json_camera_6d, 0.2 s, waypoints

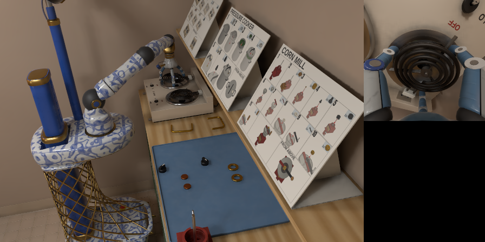R -62 -254 2244, 7 86 51, -19 -49 85, 132, tips 0 -66 149, 57 28 147, -83 40 140. Base. Camera 1034, -8 -85 -52
{"arm": {"position": [-0.062, -0.254, 2.244], "rotation": [-0.979, 0.157, -0.128, -0.190, -0.490, 0.851], "gripper": 0.132, "thumb": [0.000, -0.066, 0.149], "index": [0.057, 0.028, 0.147], "middle": [-0.083, 0.040, 0.140]}, "base": [0.000, 0.000, 0.000]}

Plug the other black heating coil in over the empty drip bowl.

{"arm": {"position": [-0.061, -0.255, 2.244], "rotation": [-0.980, 0.154, -0.128, -0.188, -0.494, 0.849], "gripper": 0.142, "thumb": [0.000, -0.078, 0.146], "index": [0.067, 0.040, 0.146], "middle": [-0.074, 0.041, 0.145]}, "base": [0.000, 0.000, 0.000]}
